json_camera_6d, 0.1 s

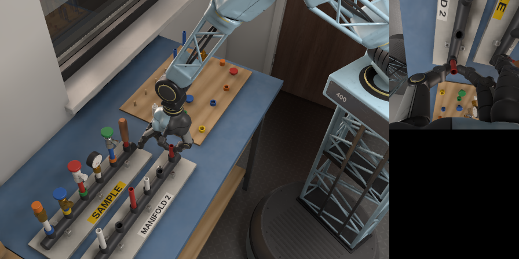R -76 55 1318, -7 65 76, -94 -29 16, 8, tips 0 -18 175, 30 95 176, 0 13 177, -30 94 176. Base. Camera 1154, 2 -66 -75
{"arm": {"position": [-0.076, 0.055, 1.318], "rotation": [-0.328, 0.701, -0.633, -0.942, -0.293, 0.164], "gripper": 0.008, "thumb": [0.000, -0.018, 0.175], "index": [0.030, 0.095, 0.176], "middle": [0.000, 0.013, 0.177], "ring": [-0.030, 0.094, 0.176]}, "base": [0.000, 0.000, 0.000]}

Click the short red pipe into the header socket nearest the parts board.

{"arm": {"position": [-0.076, 0.060, 1.324], "rotation": [-0.329, 0.701, -0.633, -0.942, -0.295, 0.163], "gripper": 0.000, "thumb": [0.000, 0.009, 0.161], "index": [0.030, 0.096, 0.176], "middle": [0.000, -0.026, 0.152], "ring": [-0.030, 0.095, 0.176]}, "base": [0.000, 0.000, 0.000]}
